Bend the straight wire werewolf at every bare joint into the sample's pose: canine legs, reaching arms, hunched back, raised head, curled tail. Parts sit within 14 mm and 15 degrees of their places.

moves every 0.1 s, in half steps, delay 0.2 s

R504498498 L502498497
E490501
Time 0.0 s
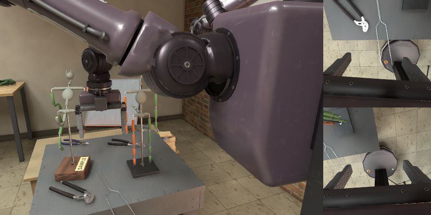C516 R534543448500600500596500528110e600442408 L458565406500600500596500528110e443471337

E465503
L503498500 E432505
E401508
E382509
E380509
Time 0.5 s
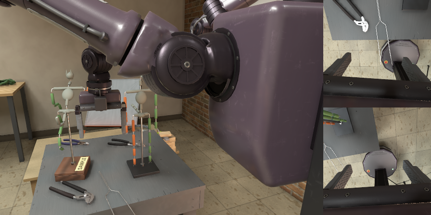C516 R534543448501600500596499528110e600442408 L458565406500600500596500528110e443471337

E395508
E426506
R502500498
hold
hold
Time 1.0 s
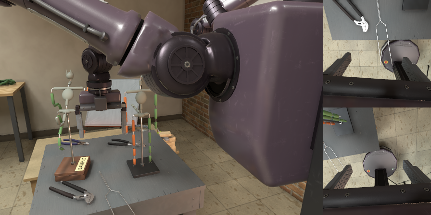C516 R534543448501600500596500528110e600442408 L458565406500600500596500528110e443471337

hold
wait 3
B500499501
B500496505
B501491510
B502485515
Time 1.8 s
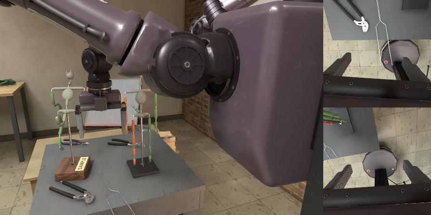C516 R534543448501600500596499528110e600442408 L458565406500600500596500528110e443471337

B503480521
B503476526
B504471530
B504467535
R502498498 B505463540
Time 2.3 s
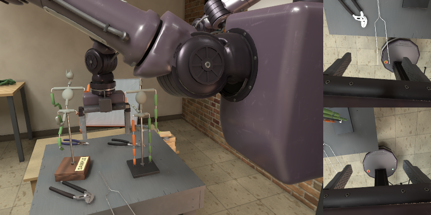C516 R536543450500600500594500535110e604442414 L462565402500600500594500534110e452471332

B506459544
B507455549
B508451553
B508448556
B509445560
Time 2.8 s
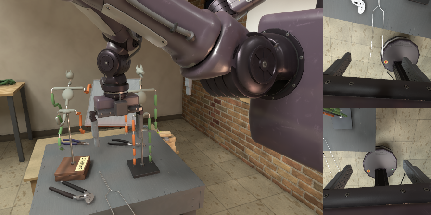C516 R538543452501600500587499549110e611442428 L473565394500600500587500549110e475471323

B509442563
B510438566
B511436569
B511434571
B511433573
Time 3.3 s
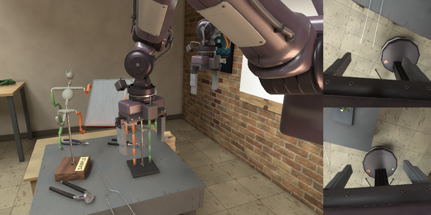C516 R541543458501600500573499568110e618442452 L492565385500600500573500568110e510471318

B512431574
B513430576
B513429577
B513429578
B513428578
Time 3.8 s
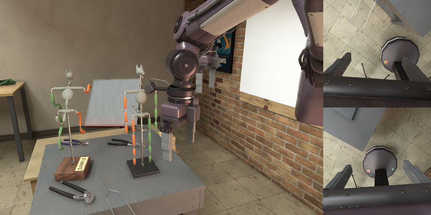C516 R543543465500600500551499586110e618442481 L516565382500600500551500586110e552471322

B512428578
B512429577
B512430576
B512430575
B512432574
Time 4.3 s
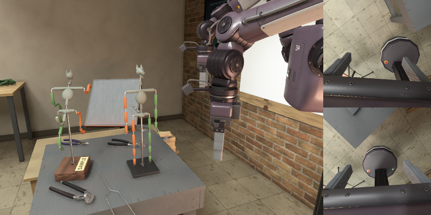C516 R542543473500600500523500597110e609442510 L541565385500600500523500597110e594471339

B512434572
B511435570
B510437567
B510441564
B509444561
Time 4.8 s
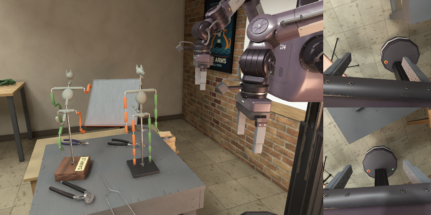C516 R539543480500600501494499600110e593442534 L563565396500600500495500600110e627471366

B508447558
B508449555
B508453551
B506457546
B505461541
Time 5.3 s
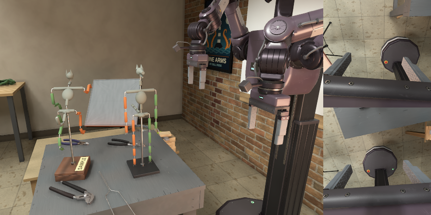C516 R535543484500600501471499596110e575442550 L578565408500600500471500596110e648471394

B505466537
B504470533
B503474528
B502479523
B502484517
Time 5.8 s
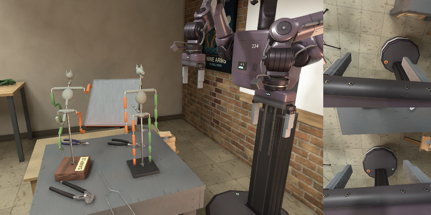C516 R532543487500600500457500590110e561442558 L587565419500600500457500590110e657471415

B502489512
B501493507
hold
hold
hold
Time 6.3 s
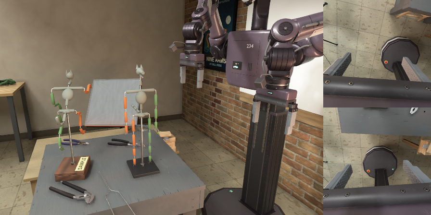C516 R531543488500600500451500587110e556442561 L589565423500600500451500587110e660471424

R501502504 L501502504
R500514504e499516496 L500512504e494512499
R500526504e499532496 L500524504e496528500
R500538504e499542496 L502536502e498538500
R502546502e497544494 L502546502e496542498
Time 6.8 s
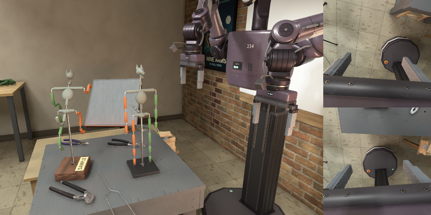C516 R531544488500600500451500587110e556443561 L589567423500600500452500587110e660472424

R502548502e495546491 L502548502e494542497
R502542502e497544494 L502542502e494540499
R501542504e499544496 L502540502e496540500
R501540504e499544496 L501538504e496540500
R500538504e499542496 L502538502e496540500
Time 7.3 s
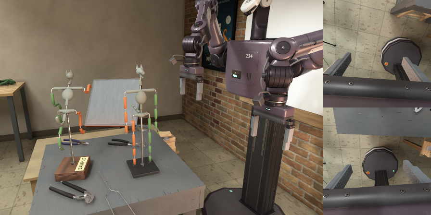C516 R531557488500600501451499587110e555455561 L589579423500600500452500587110e660484424

R500538502e499542496 L500538502e496540500
R502540502e499544496 L500538502e496540500
R502540502e499544496 L502540502e496540500
R501538504e500542496 L502538502e498540500
R501538504e499542496 L501538504e496540500
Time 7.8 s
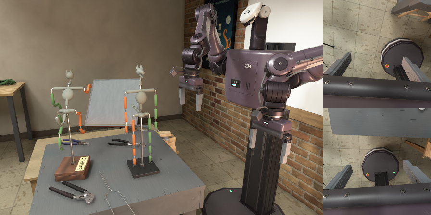C516 R531568488500600501451500587110e555466561 L589590423500600500451500587110e659496424

R500538504e499542496 L502536502e496538500
R500538502e499542496 L502536502e496538500
R502530502e502540498 L500530502e498536502
R502520502e504532500 L500518502e500530502
L502506502
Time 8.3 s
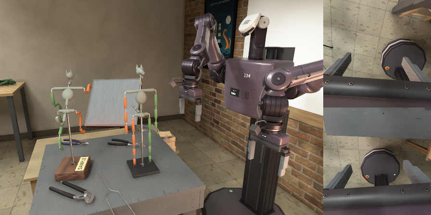C516 R531580488500600501451500587110e555478561 L590602423500600500451500587110e660507424

hold
hold
hold
hold
E502498
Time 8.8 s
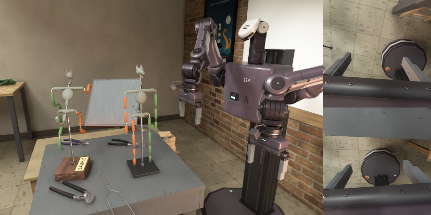C516 R531582488500600500451500587110e556481561 L590604423500600500451500587110e660511424

E512481
E529453
E546426
E554414
E548424
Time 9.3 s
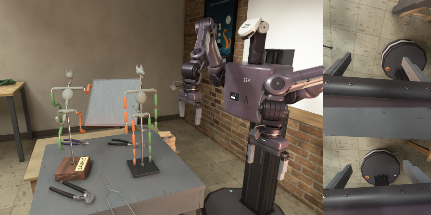C516 R531582488500600501451500587110e556481561 L589604423500600500451500587110e660511424

E531452
hold
hold
hold
hold
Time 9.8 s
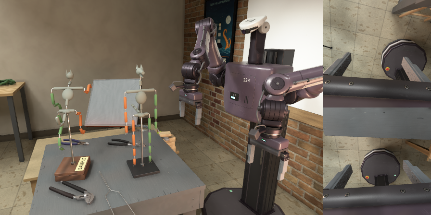C516 R531582488500600501451499587110e556481561 L589604423500600500451500587110e660511424

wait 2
R480496500481516503460 L468482510502506516460
R460490498462530508460e452504569 L430464516503512534460
R452488501457536510460e432518584 L413452522501516544460
R450488501457536510460e421534584 L408448522501516548500
R451488499458536508460e430540579 L407448520504518552460
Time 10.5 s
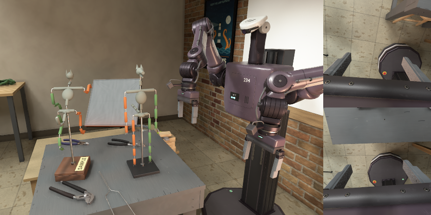C516 R526581487496599487461511592108e551481569 L582601424488599502456493590109e663513424

R449486498458536508460e441544573 L411450517504518552460
R449486498457536510460e456540564 L417452517504518552460
R450484501457536510471e469534554 L421454519504518554469
R449484503457534510500e464544550 L425458518504516554500
R448484504457536510500e467546543 L427460515504518552500e496596494
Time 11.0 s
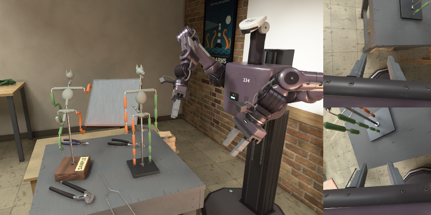C516 R512578487477585452491547588036e534492591 L557587430444582511480474594037e671531420

R446482504457536510500e469548533 L427464513503518551500e494564500
R446480505457536510500e468550525 L432470513503516551500e488566502
R447482508457536510500 L433472511504518552500
R449482507457536510500e472544505 L432478508504518552500
R449480509457536510500e470550500 L430484507504518552500
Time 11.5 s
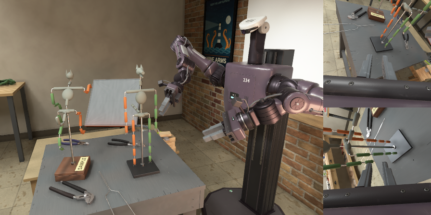C516 R497574487451558435512578561021e525504603 L536577433415546525511468594020e670557419

R446482510457536510500e473542491 L428488507504518552500
R447482513457536510500 L426490506504518552500
R453482513461534510500 L424494505503518551500
R473488508475520507500 L416496508503516551500
R492494503 L406496513503516549500
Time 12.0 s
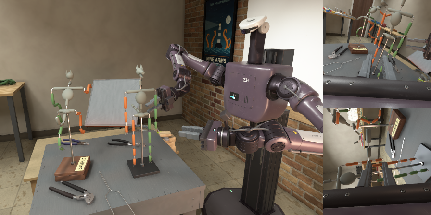C516 R483569489425526439518597519021e518515602 L515573434410500543542477588020e653583422

R500496504 L403490520504514543500
L403482529502512536500
L411472541502506522500
L420462551501502509500
L432460549501500503500
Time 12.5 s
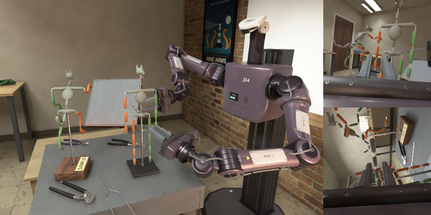C516 R479568490419517444516598507021e517517600 L489571438426462555560498580020e617591429

L445464542
L470480526
hold
hold
hold
